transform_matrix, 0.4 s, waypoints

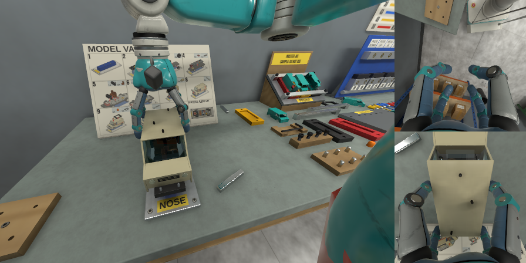R 405 -175 111, 0 0 -100, 95 33 0, 117, tips 0 -65 123, 65 0 124, 0 65 123, -65 0 124. L 353 279 240, 0 0 -100, -78 -62 0, 44, tips 0 29 123, 29 0 123, 0 -28 123, -29 0 123. Base. Head -41 32. Camera 144 -58 250, 65 -55 -53, -65 -76 0
right matrix: -0.325 0.946 -0.003 0.405 0.946 0.325 0.004 -0.175 0.005 -0.002 -1.000 0.111; gripper: 0.117; thumb: 0.000 -0.065 0.123; index: 0.065 0.000 0.124; middle: 0.000 0.065 0.123; ring: -0.065 0.000 0.124
left matrix: 0.624 -0.781 0.003 0.353 -0.781 -0.624 0.004 0.279 -0.001 -0.005 -1.000 0.240; gripper: 0.044; thumb: 0.000 0.029 0.123; index: 0.029 0.000 0.123; middle: 0.000 -0.028 0.123; ring: -0.029 0.000 0.123
base: 0.000 0.000 0.000
head: -0.707 0.557

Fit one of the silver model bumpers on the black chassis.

right matrix: -0.326 0.945 0.004 0.405 0.945 0.326 0.001 -0.175 0.000 0.004 -1.000 0.113; gripper: 0.126; thumb: 0.000 -0.072 0.123; index: 0.071 0.000 0.123; middle: 0.000 0.071 0.122; ring: -0.070 0.000 0.124
left matrix: 0.624 -0.781 0.003 0.354 -0.781 -0.624 0.004 0.279 -0.001 -0.005 -1.000 0.240; gripper: 0.045; middle: 0.000 -0.029 0.124
